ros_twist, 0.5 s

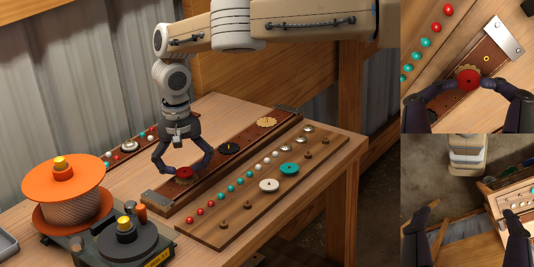R 284 16 303, 0 0 -100, 0 100 0, 126, tips 0 -74 146, 0 74 147. L 365 604 45, -1 0 -100, 34 94 0, 35, tips 0 28 130, 0 -23 130. Base. Camera -618 887 717, 83 -28 -49, -37 -92 -11

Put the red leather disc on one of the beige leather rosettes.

right_twist: {linear: {x: 0.000, y: 0.000, z: 0.000}, angular: {x: 0.00, y: 0.00, z: 0.00}}
right_gripper: {position: 0.126}
right_thumb: {thumb_x: 0.000, thumb_y: 0.000, thumb_z: 0.000}
right_index: {index_x: 0.000, index_y: 0.000, index_z: 0.000}
left_twist: {linear: {x: 0.002, y: -0.002, z: -0.016}, angular: {x: 0.00, y: 0.00, z: 0.00}}
left_gripper: {position: 0.020}
left_thumb: {thumb_x: 0.000, thumb_y: 0.000, thumb_z: 0.000}
left_index: {index_x: 0.000, index_y: 0.000, index_z: 0.000}
cmd_vel: {linear: {x: 0.000, y: 0.000}, angular: {z: 0.000}}
